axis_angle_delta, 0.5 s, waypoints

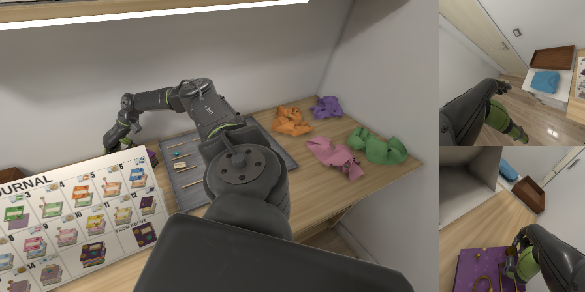R 539 -472 65, 0 0 -100, 73 68 0, 10, tips 17 29 107, 18 64 108, 6 44 66, -10 40 59, -21 40 54. L 498 221 524, 0 0 -100, -100 0 0, 96, tips 15 12 123, 21 -106 124, 4 -106 125, -13 -107 122, -28 -104 102. Base. Head -75 45. Camera 44 -80 622, 18 -69 -70, -97 -26 0

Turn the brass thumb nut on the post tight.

right position: 0.0 0.1 -1.0; rotation: 0.72 -0.46 -0.52 0.1; gripper: 0.0; thumb: 0.2 2.0 -1.0; index: 0.4 -1.9 -1.1; middle: 0.0 0.1 -0.4; ring: -0.1 0.2 -0.3; little: 0.0 0.2 -0.3
left position: -0.1 0.1 0.0
base: 0.0 0.0 0.0
